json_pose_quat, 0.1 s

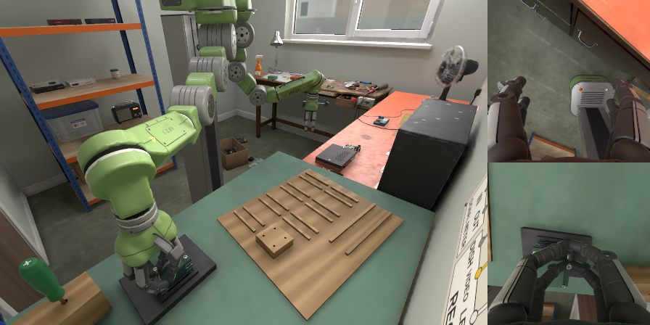R 128 -823 966, 0 0 -100, -38 -93 0, 0, tips 19 -6 146, 18 7 146, -18 8 146, -18 -8 146. L 449 251 846, 0 0 -100, 0 -100 0, 126, tips 18 74 147, 18 -74 147, -18 -74 147, -18 74 147. Base. Camera 349 -1036 1378, -19 82 -54, 98 21 -3
{"right": {"position": [0.128, -0.823, 0.966], "rotation": [0.001, 0.981, -0.193, 0.001], "gripper": 0.000, "thumb": [0.019, -0.006, 0.146], "index": [0.018, 0.007, 0.146], "middle": [-0.018, 0.008, 0.146], "ring": [-0.018, -0.008, 0.146]}, "left": {"position": [0.449, 0.251, 0.846], "rotation": [0.001, -1.000, 0.000, 0.000], "gripper": 0.126, "thumb": [0.018, 0.074, 0.147], "index": [0.018, -0.074, 0.147], "middle": [-0.018, -0.074, 0.147], "ring": [-0.018, 0.074, 0.147]}, "base": [0.000, 0.000, 0.000]}

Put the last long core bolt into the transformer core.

{"right": {"position": [0.128, -0.823, 0.963], "rotation": [0.002, 0.981, -0.193, 0.001], "thumb": [0.019, -0.003, 0.145], "index": [0.018, 0.004, 0.144], "middle": [-0.018, 0.003, 0.144], "ring": [-0.018, -0.003, 0.144]}}
